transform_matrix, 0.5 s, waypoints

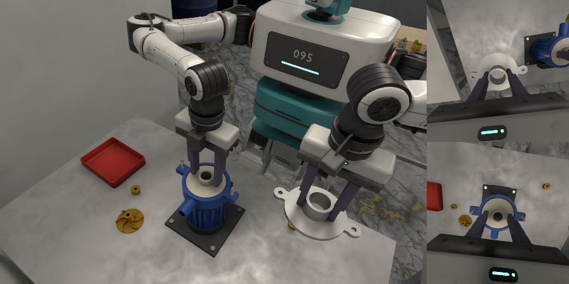R 455 -63 200, 0 0 -100, -4 100 0, 56. L 425 186 260, 0 0 -100, 5 -100 0, 51. Base. Camera 785 188 708, -59 -41 -69, -59 81 2
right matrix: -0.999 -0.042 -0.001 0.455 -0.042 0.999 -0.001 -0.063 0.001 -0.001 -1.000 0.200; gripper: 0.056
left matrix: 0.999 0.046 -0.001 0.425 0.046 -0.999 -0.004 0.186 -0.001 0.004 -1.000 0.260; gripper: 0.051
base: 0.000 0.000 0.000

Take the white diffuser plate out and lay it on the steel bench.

right matrix: -0.999 -0.041 -0.002 0.455 -0.041 0.999 0.001 -0.063 0.002 0.001 -1.000 0.190; gripper: 0.016
left matrix: 0.999 0.050 0.001 0.426 0.050 -0.999 -0.005 0.185 0.001 0.005 -1.000 0.260; gripper: 0.041
base: -0.001 0.000 0.000
